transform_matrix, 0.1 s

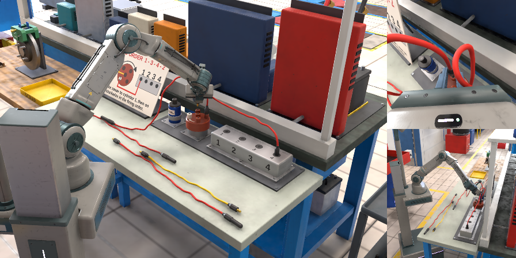R 595 -404 157, 71 8 -70, 8 -100 -3, 17. Base. Camera -1117 -479 983, 87 5 -49, 6 -100 1
matrix: 0.701 0.082 0.709 0.595 0.036 -0.996 0.079 -0.404 0.713 -0.030 -0.701 0.157; gripper: 0.017
base: 0.000 0.000 0.000

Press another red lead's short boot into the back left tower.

matrix: 0.701 0.084 0.708 0.596 0.037 -0.996 0.081 -0.404 0.712 -0.031 -0.702 0.155; gripper: 0.000
